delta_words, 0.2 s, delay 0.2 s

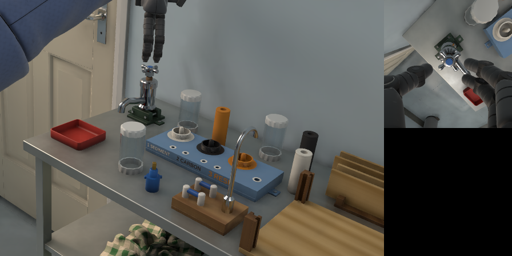R -71 407 1370, 0 100 0, 17 0 -99, 52, tips 0 -38 177, 15 36 178, -15 36 178. Camera 1425, 5 42 91, 99 -11 0

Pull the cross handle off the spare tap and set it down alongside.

R right 3 down 41 near 6 cw 2 open 1t500500500i500500500m500500500
